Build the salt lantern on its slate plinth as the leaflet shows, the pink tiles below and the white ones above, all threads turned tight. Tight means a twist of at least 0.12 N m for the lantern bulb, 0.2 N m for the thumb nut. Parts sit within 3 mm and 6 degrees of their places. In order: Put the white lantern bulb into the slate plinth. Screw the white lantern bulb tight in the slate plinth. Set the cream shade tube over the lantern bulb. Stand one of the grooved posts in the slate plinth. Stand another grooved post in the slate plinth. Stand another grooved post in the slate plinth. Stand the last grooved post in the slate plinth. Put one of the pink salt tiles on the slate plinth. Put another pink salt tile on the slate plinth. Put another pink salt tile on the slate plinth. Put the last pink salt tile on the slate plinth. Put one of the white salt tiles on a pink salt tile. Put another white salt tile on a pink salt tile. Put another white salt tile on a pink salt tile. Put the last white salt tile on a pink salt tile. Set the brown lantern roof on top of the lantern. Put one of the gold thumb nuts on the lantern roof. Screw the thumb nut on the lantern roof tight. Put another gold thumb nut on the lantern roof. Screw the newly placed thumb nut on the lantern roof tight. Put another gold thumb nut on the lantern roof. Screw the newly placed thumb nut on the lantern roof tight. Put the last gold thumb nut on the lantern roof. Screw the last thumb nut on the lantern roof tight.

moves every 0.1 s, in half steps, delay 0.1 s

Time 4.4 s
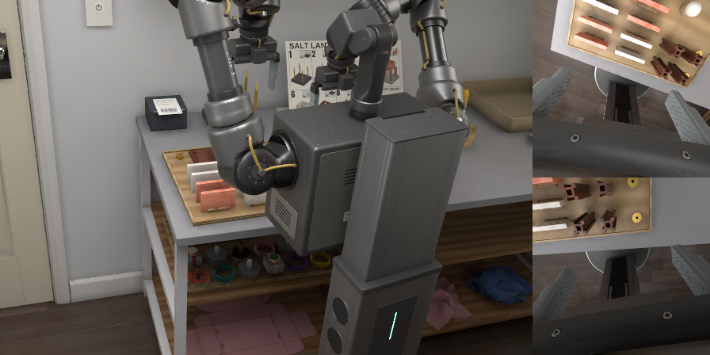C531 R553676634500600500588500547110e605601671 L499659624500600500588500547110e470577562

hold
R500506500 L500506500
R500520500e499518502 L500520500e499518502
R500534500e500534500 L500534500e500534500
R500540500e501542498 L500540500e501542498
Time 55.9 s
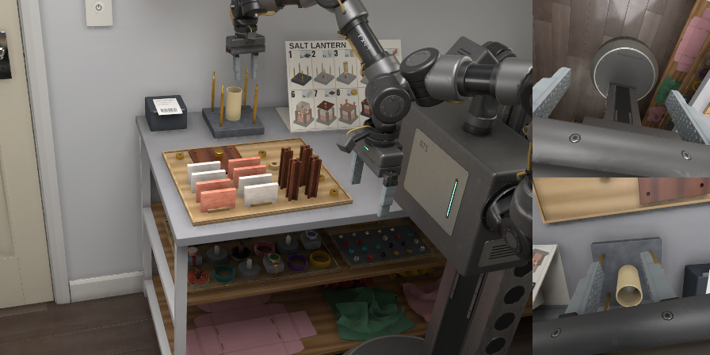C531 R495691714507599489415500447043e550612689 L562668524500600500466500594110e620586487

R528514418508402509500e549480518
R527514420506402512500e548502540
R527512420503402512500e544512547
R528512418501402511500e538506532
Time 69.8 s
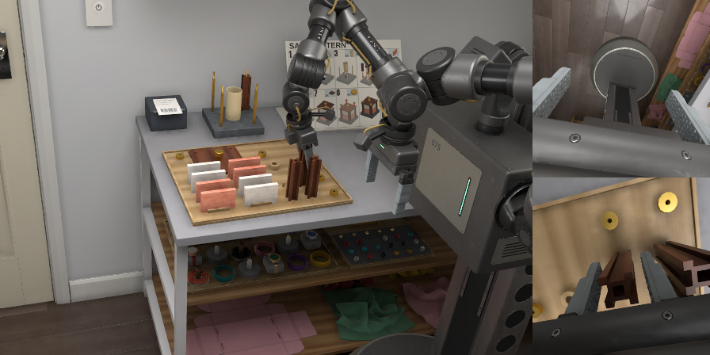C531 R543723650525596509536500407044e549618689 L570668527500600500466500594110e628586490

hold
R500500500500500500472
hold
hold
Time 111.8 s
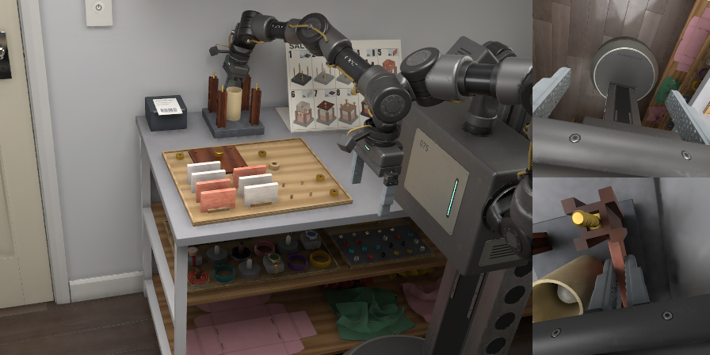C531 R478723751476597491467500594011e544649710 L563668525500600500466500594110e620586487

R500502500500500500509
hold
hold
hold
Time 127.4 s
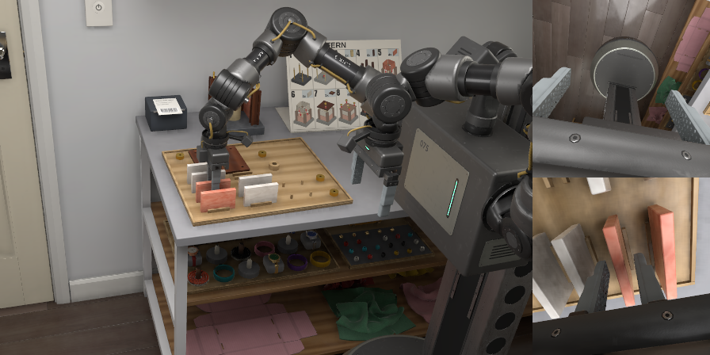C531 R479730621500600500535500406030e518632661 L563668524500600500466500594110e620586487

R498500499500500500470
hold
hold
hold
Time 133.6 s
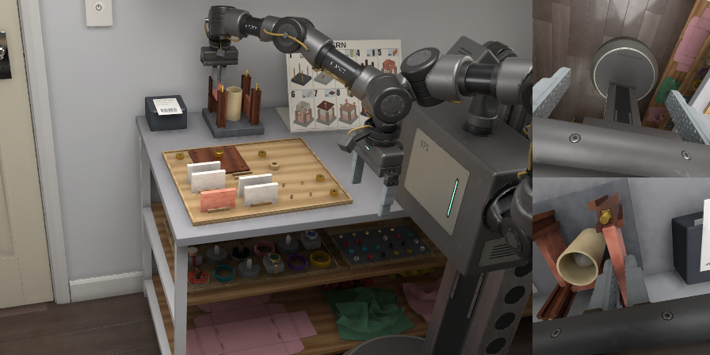C531 R472710734500600500405500468011e526644689 L563668525500600500466500594110e620586487

R501558498500500500500e503522515
R501536498e501514508
R500516497e500506503
R500506500500500500510e500504503
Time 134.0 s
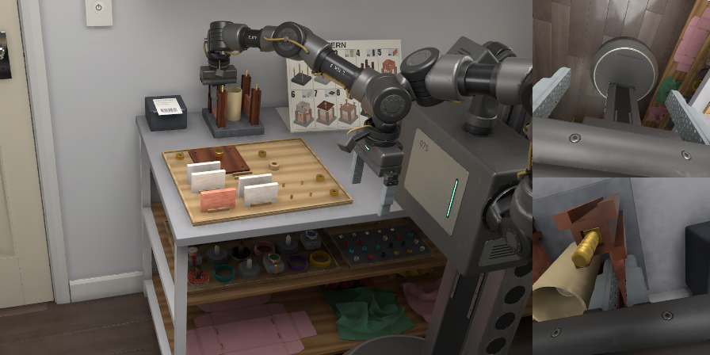C531 R472723734500600500405500468011e527649692 L563668525500600500466500594110e620586487

R500500500500500500509
hold
hold
hold
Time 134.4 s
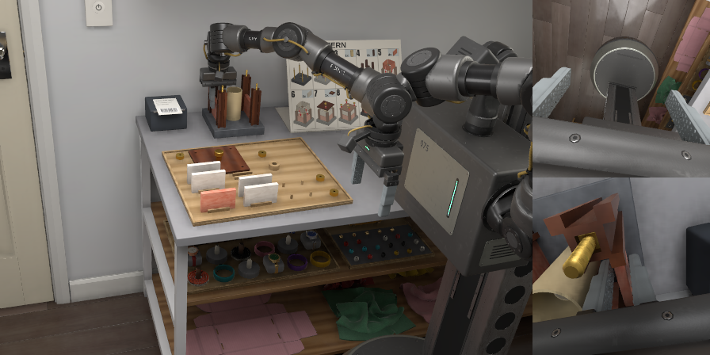C531 R472724734500600500405500468020e527649692 L563668524500600500466500594110e620586487

hold
R501476498
R501450498
R501418498
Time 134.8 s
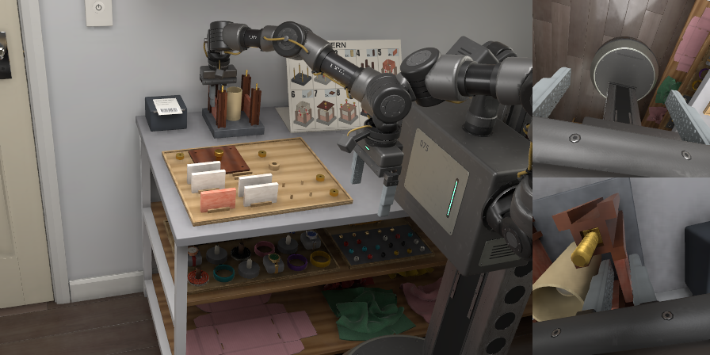C531 R472721734500600500405500468020e527648692 L562668525500600500466500594110e620586487

R501394496
R504390478500508500500
R507404458500516500500
R512434429500526500500
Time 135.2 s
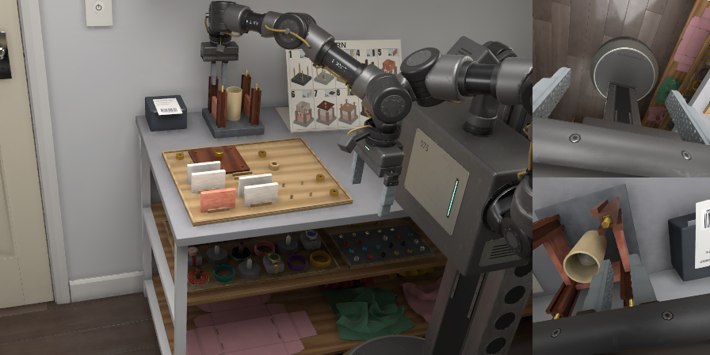C531 R472700731500600500404499471020e527639687 L563668525500600500466500594110e620586487

R519466403500536497500
R523494386500542497500e553432513
R523514379500544497510e562444528
R524520372500544500500e551464529
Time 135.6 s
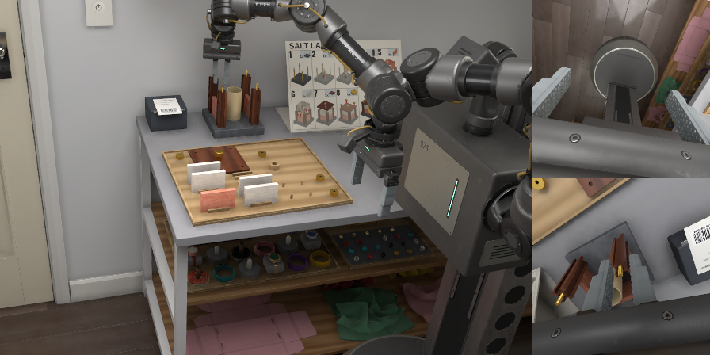C531 R476694710500600500400500498020e535624685 L563668524500600500466500594110e620586488

R522520373500544500500e532478517
R522522373498546499500e517490508
R522524373498546499500
R521524375498544499500
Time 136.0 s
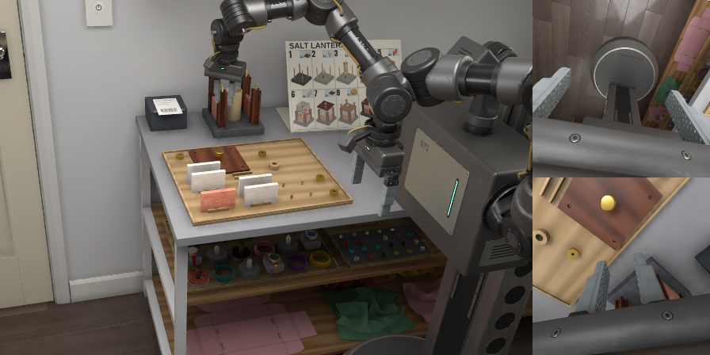C531 R480699683500600501405500531030e543619689 L563668524500600500466500594110e620586488

R522524373497546500500
R522524373497546500500
R522524373498546499500
R521524372498546499500
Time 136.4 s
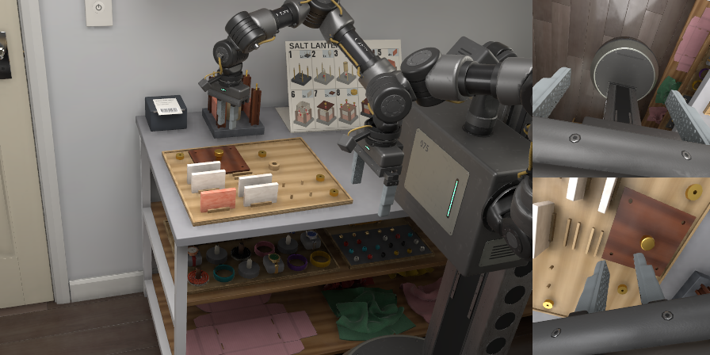C531 R485704657500600500420500561030e540620686 L563668525500600500466500594110e620586488

R521524375500544500500e460512451
R522524373498544499500
R521524375497544500500
R520522386497540500500
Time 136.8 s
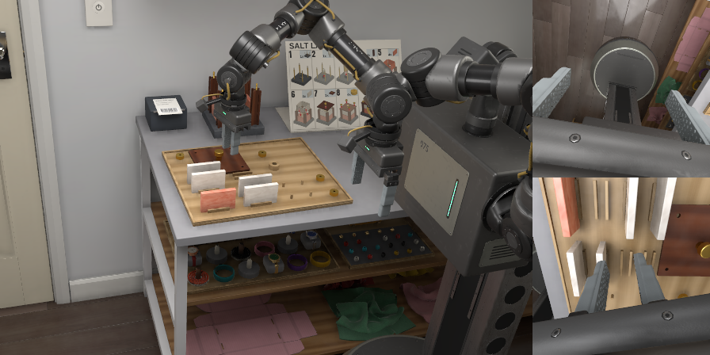C531 R489709630500600501445499583030e531621675 L563668525500600500466500594110e620586488

R518524405498534499500
R511528437498522499500
R504532468497512500500
R503522490
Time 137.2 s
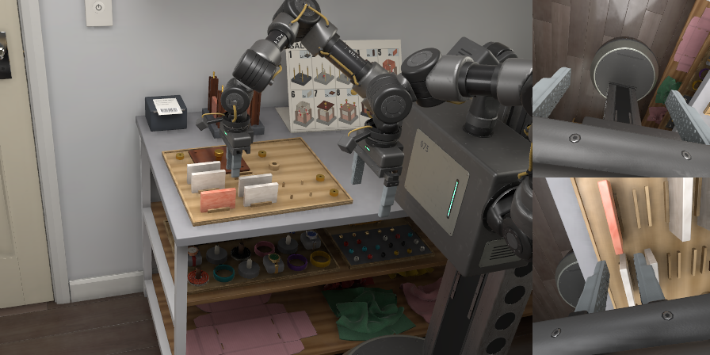C531 R491714613500600501463499593030e525622662 L563668524500600500466500594110e620586488

R501508498
hold
hold
B501500500
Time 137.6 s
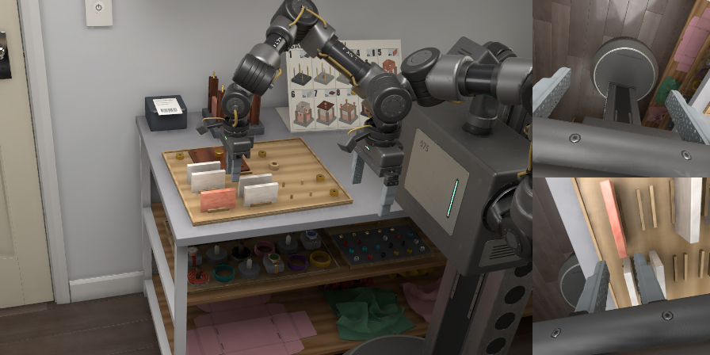C531 R492716612500600500464500593030e524624662 L563668524500600500466500594110e620586488

B509500500
B520500500
B525500500
B519500499
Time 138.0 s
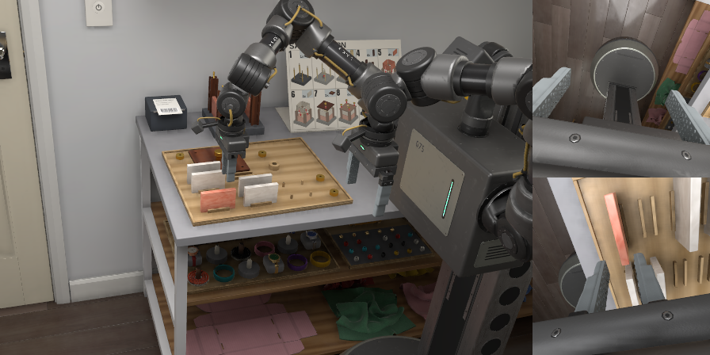C531 R487715611499600500464500593030e520624660 L558668523500600500466500594110e616586486

hold
hold
hold
hold
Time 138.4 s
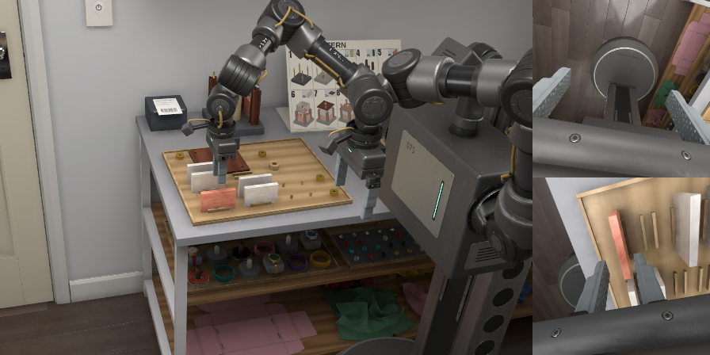C531 R484716610500600500465500593030e515624659 L555668522500600500466500594110e611586484

hold
hold
hold
hold
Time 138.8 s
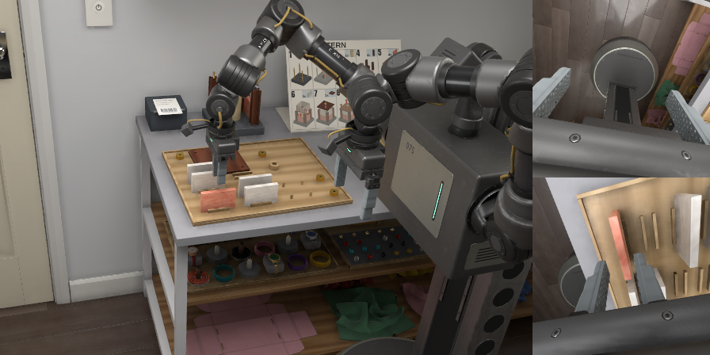C531 R483716609500600500464500593030e515624659 L554668521500600500466500594110e612586484

hold
hold
R498516499
R498532499
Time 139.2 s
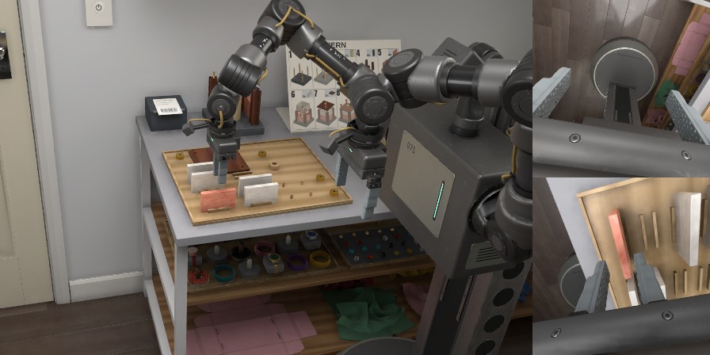C531 R483716609500600500464500593030e515624659 L554668521500600500466500594110e612586485

R497550500
R497558500
R497550500
R500532500
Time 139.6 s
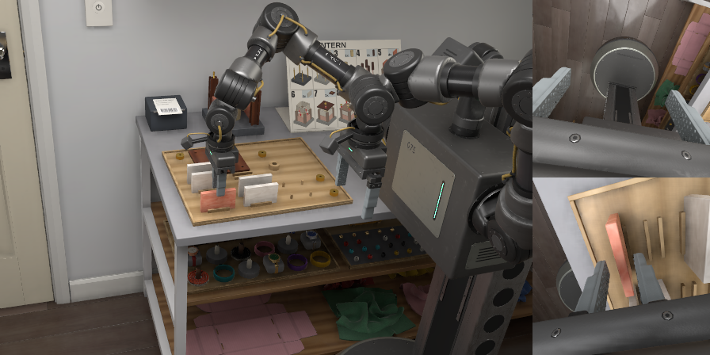C531 R483727609500600500464500593030e512629658 L554668521500600500466500594110e612586485

R502514501500500500500
hold
hold
R498500499500500500470
hold
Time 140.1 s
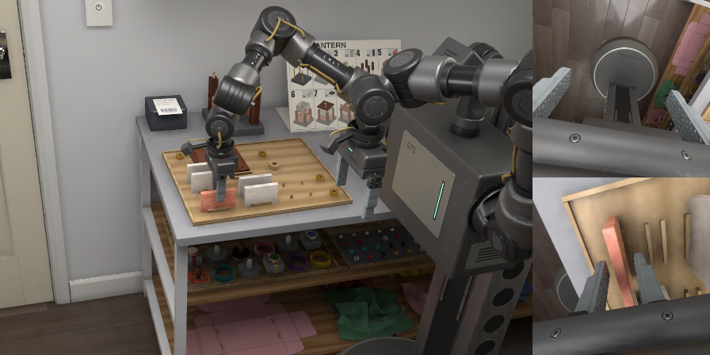C531 R483730610500600500465500593030e511631658 L554668521500600500466500594110e612586485

hold
hold
hold
hold
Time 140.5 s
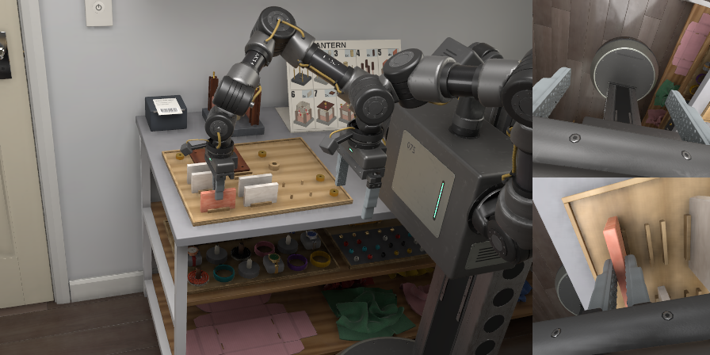C531 R483730609500600500465500594011e511632657 L554668521500600500466500594110e612586485

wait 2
R503476500
R500450503500498500500
R496422515500488500500
R493408532500476500500
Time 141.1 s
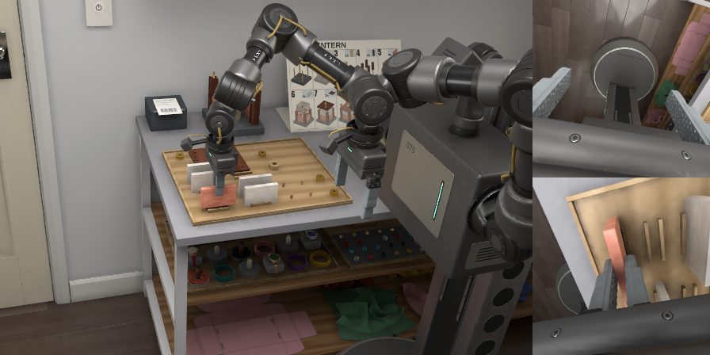C531 R483725610500600500464500593011e512629658 L554668522500600500466500594110e612586485

R485416562500452500500
R477436591500432500500e541472552
R473454610500418500500
R471466619502410501500
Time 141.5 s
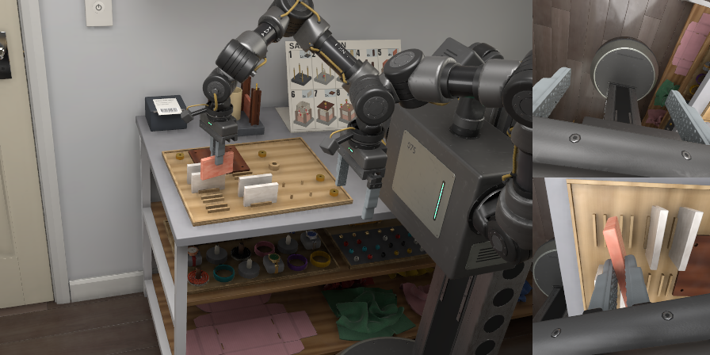C531 R480708622500600499435501576011e521620666 L554668521500600500466500594110e612586485

R473470620502408501500
R476470623503406500500
R483470623503406500500
R489470625502404501500
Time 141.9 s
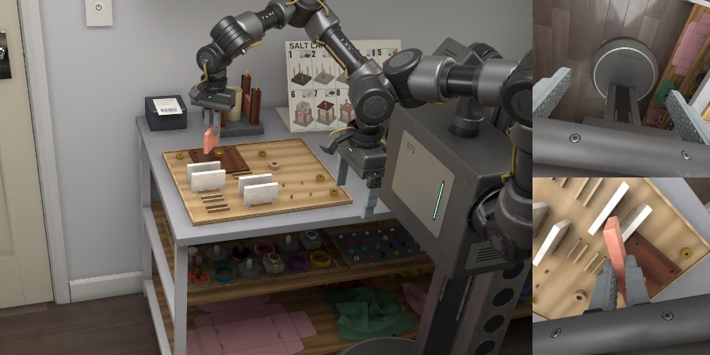C531 R474701648500600499402501519011e529616676 L554668522500600500466500594110e612586485

R499468626502404501500
R508468627502404501500
R517468625502404501500
R524468622502404501500
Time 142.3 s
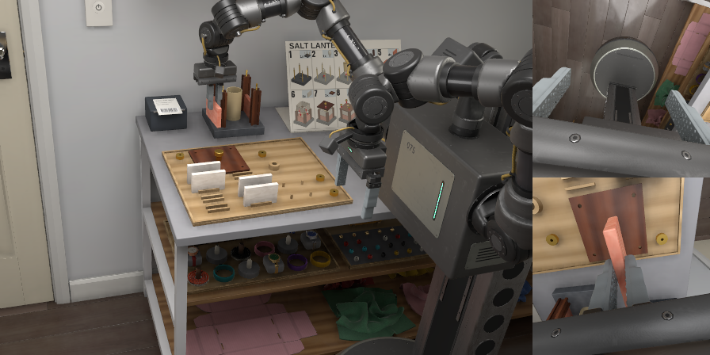C531 R474695674500600499413500450011e537612682 L554668522500600500466500594110e612586485

R531468620502406501500
R537468619502408501500
R542468619502408501500
R540470615502410501500
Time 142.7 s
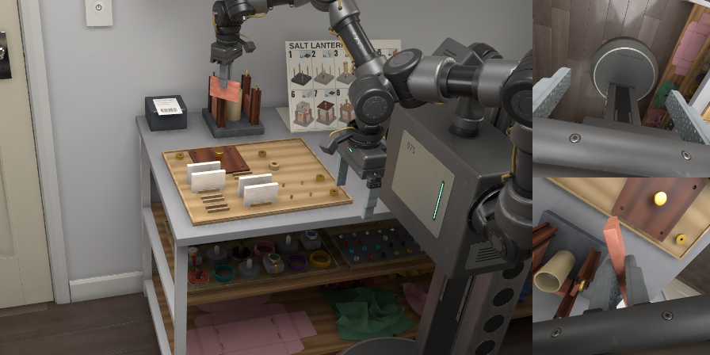C531 R481688700500600499466499406011e545608684 L554668522500600500466500594110e612586485

R536476601503420500500
R528484578503436500500
R518500549502458501500
R510514526502478501500
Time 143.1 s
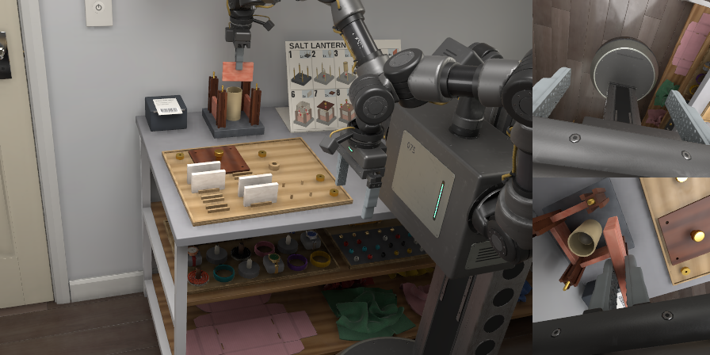C531 R489683722500600500523500403011e548606684 L554668522500600500466500594110e612586485

R504514511
hold
hold
hold
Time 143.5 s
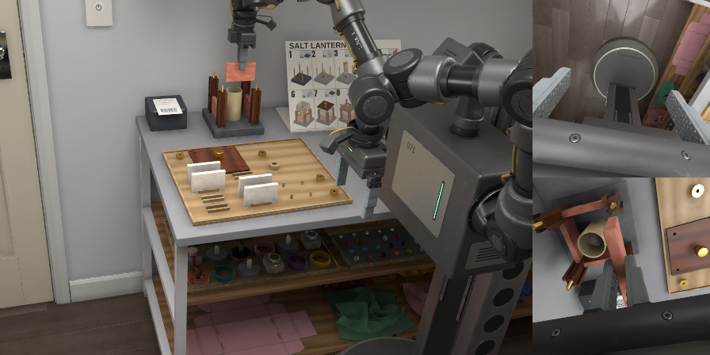C531 R490686725500600500533500405011e548607686 L554668522500600500466500594110e612586485

R503512500498500503500
R503528500497500508500
R504532501495500509500
R503526500497500508500
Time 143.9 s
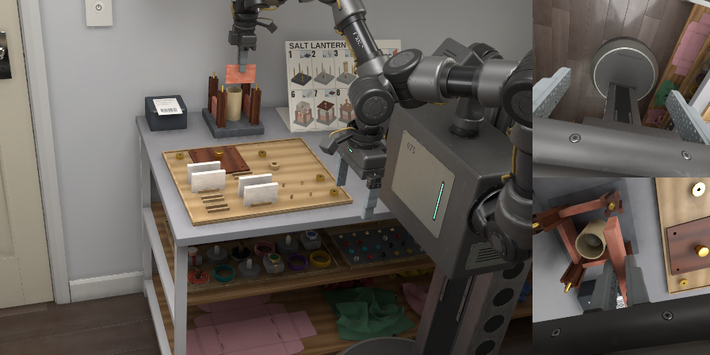C531 R490689725497600499532500405011e551608689 L554668521500600500466500594110e612586485

R501520498
R500512497
R501510498
R503508500
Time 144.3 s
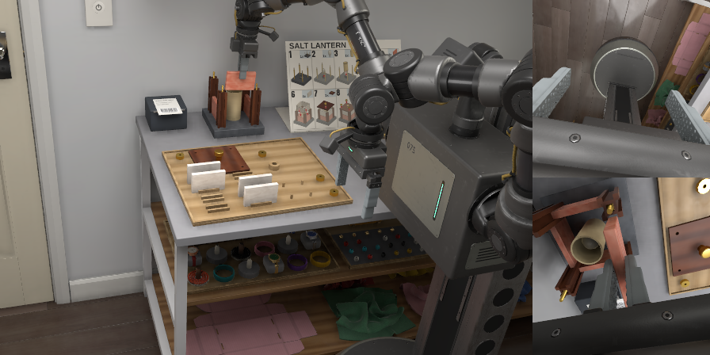C531 R490693725494600498532500405011e553610693 L554668522500600500466500594110e612586485

R502506501503500492500
R498506499505500486500
R495504496
R497500498502500497500
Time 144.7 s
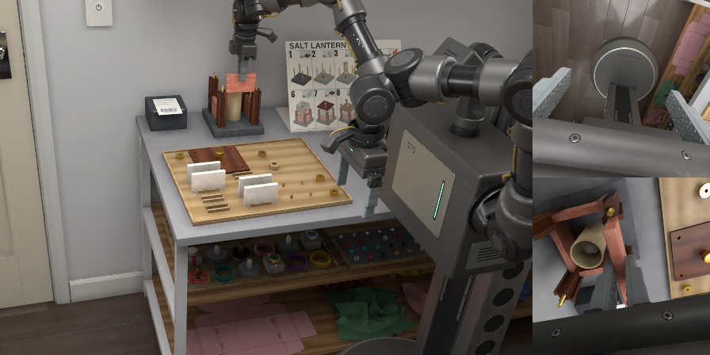C531 R491695725499600499532500405011e549610690 L554668522500600500466500594110e612586485

hold
hold
hold
hold
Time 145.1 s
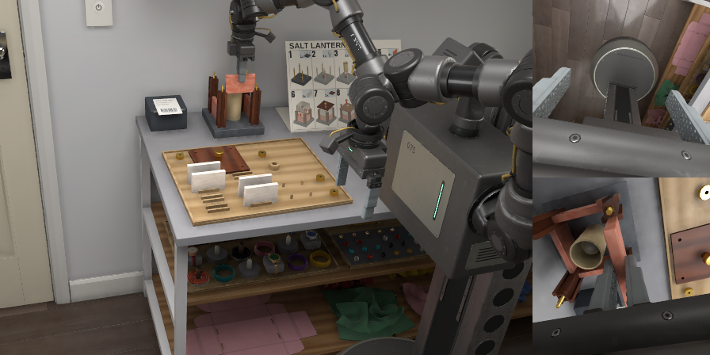C531 R490695725500600500532500405011e548610690 L554668522500600500466500594110e612586485

R498498499
hold
R500498500
hold
hold
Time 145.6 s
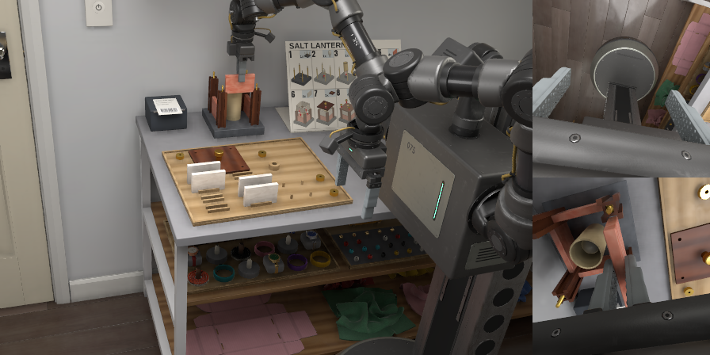C531 R490695725500600500532500405011e548610689 L554668522500600500466500594110e612586485

R501520498
R501546498
R500572500
R499590502
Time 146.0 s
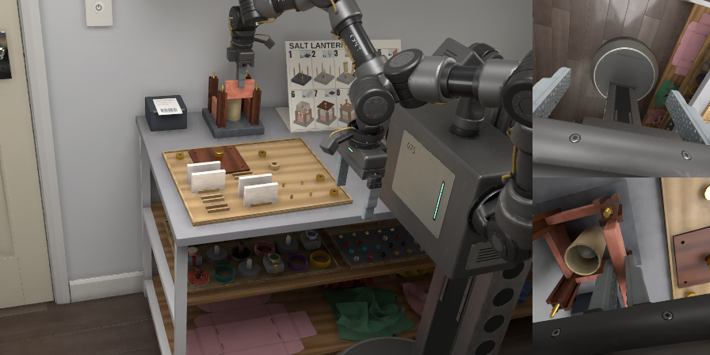C531 R490702725500600500533500405011e547612691 L554668521500600500466500594110e612586485

R500592500
R501586498
R501560498e492538527
R500534497e495524516
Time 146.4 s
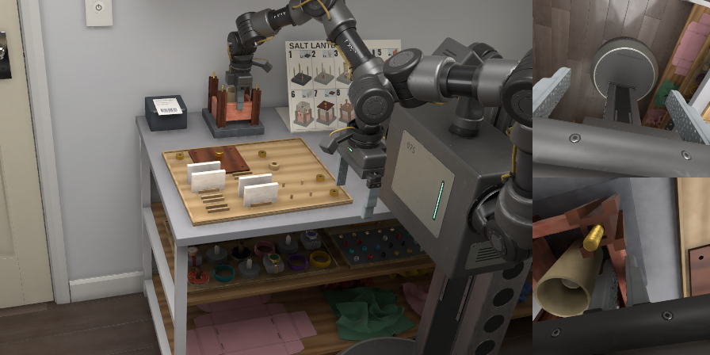C531 R490721725501600500532500405011e545622698 L554668522500600500466500594110e612586485

R500516500
R500506500500500500510
R500502500500500500509
hold
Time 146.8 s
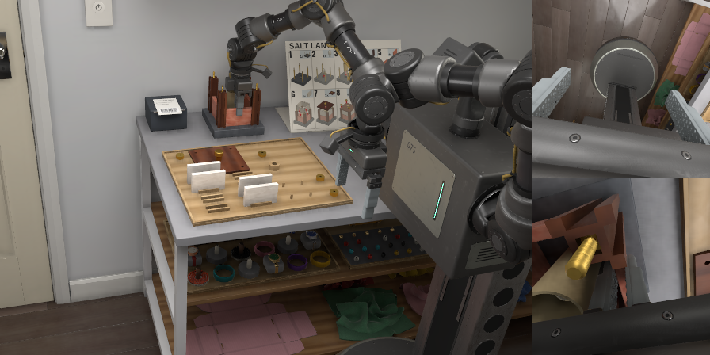C531 R490724725500600500532500405016e544625700 L554668521500600500466500594110e612586485

hold
R501500498
hold
hold
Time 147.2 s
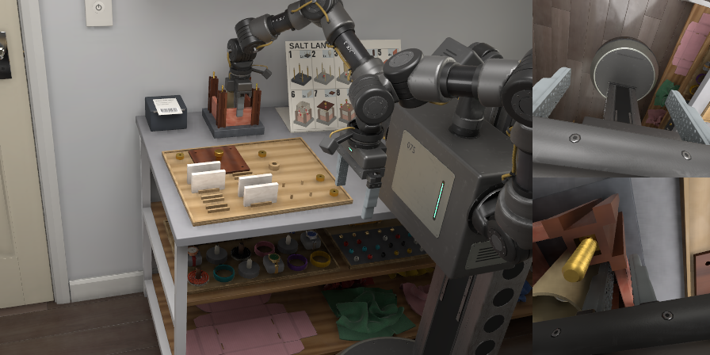C531 R490725725500600500532500405020e544625700 L554668522500600500466500594110e612586485

hold
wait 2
R502498501
hold
hold
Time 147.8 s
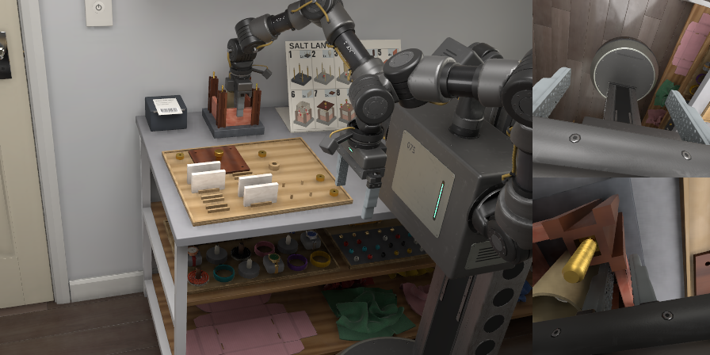C531 R490725725500600500532500405020e544625700 L554668521500600500466500594110e612586485

hold
R500474500
R500446497
R497414485
R493400469499500502500
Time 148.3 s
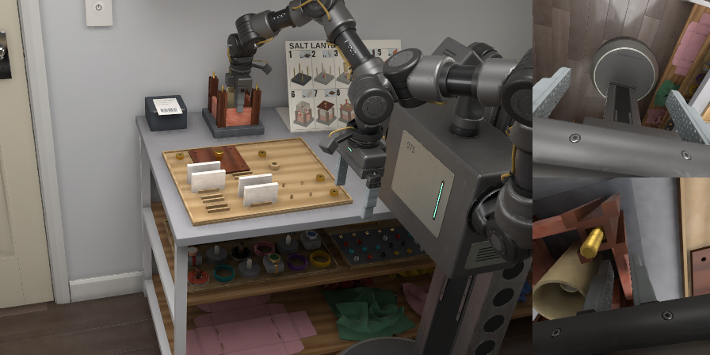C531 R490719725500600500533500405020e545622699 L554668522500600500466500594110e612586485

R485416441498500506500
R477448412497498508500
R472482390497498508500
R467506376495498509510
